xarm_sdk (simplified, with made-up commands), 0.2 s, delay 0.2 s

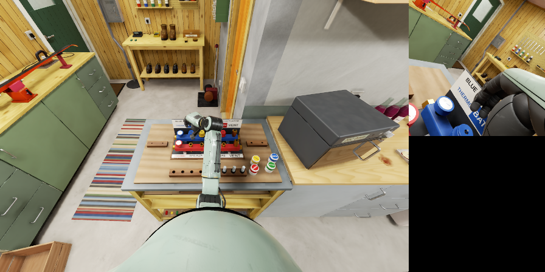R 718 165 1028, 24 20 -95, 72 62 31, 45, tips 19 24 149, 30 88 150, 8 88 150, -13 49 80. Base. Head 7 49. Camera 107 9 1680, 65 8 -75, 12 -99 0
arm.set_servo_cartesian([717.8, 165.1, 1027.5, 161.8, 0.3, 131.0])
arm.set_gripper_position(330)
arm.move_thumb(19.3, 24.1, 148.6)
arm.move_index(30.2, 88.2, 150.1)
arm.move_middle(7.8, 87.6, 149.7)
arm.move_ring(-13.4, 48.7, 79.6)
base.move(0.0, 0.0, 0.0)
head.move(7.0, 49.0)

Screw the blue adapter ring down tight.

arm.set_servo_cartesian([718.3, 165.2, 1011.8, 161.9, 0.2, 130.9])
arm.set_gripper_position(337)
arm.move_thumb(19.4, 23.3, 148.8)
arm.move_index(30.2, 88.2, 150.3)
arm.move_middle(7.8, 89.1, 149.4)
arm.move_ring(-13.4, 48.3, 80.4)
base.move(0.1, 0.0, 0.0)
head.move(6.9, 49.0)
